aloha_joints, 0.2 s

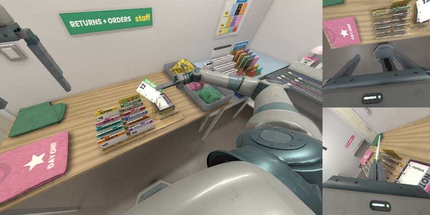R joints 51 68 -62 98 -32 45 -25, 619 -270 1029, 31 91 -29, 44 -40 -80, 3. L joints 122 37 -85 112 -56 102 -100, 461 154 1279, 0 0 -100, 0 -100 0, 128. Torso joints 741. Base. Camera 125 -38 1464, 59 -31 -75, -46 -89 0
[2.133, 0.645, -1.476, 1.958, -0.980, 1.781, -1.741, 1.00, 0.896, 1.190, -1.080, 1.708, -0.562, 0.777, -0.436, 0.02, 0.741, 0.000, 0.000, 0.000]

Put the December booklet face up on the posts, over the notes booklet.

[2.133, 0.644, -1.476, 1.958, -0.981, 1.781, -1.741, 1.00, 0.759, 1.228, -1.032, 1.706, -0.394, 0.695, -0.467, 0.00, 0.741, 0.000, 0.000, 0.000]
